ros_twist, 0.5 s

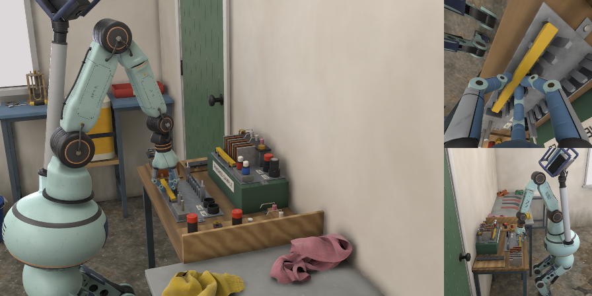R 289 64 29, 8 0 -100, 100 0 8, 13, tips 0 -19 146, 9 8 144, -10 8 143. Base. Camera -87 -1645 782, 31 89 -33, 94 -33 -1

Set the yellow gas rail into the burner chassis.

twist: {linear: {x: -0.006, y: 0.000, z: 0.005}, angular: {x: 0.00, y: 0.00, z: 0.00}}
gripper: {position: 0.018}
thumb: {thumb_x: 0.000, thumb_y: -0.024, thumb_z: 0.007}
index: {index_x: 0.010, index_y: 0.019, index_z: 0.005}
middle: {middle_x: -0.010, middle_y: 0.013, middle_z: 0.004}
cmd_vel: {linear: {x: 0.000, y: 0.000}, angular: {z: 0.000}}
